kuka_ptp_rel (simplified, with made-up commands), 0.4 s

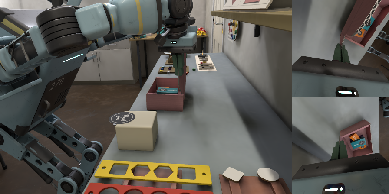R joints 146 24 -100 65 -66 88 -34, 641 -142 163, 5 19 -98, -97 26 0, 2. L joints 137 22 -82 63 101 -97 -33, 644 135 163, 4 -19 -98, -97 -24 0, 2. Torso joints 276. Base. Camera 687 -851 349, -21 91 -36, 98 20 -7

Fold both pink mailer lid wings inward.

R: PTP_REL {A1 6.56, A2 2.68, A3 -6.43, A4 18.14, A5 -7.39, A6 -10.43, A7 47.41}
R: GRIP(0.4)
L: PTP_REL {A1 3.10, A2 4.04, A3 -4.68, A4 18.36, A5 -6.57, A6 7.21, A7 46.95}
L: GRIP(0.0)
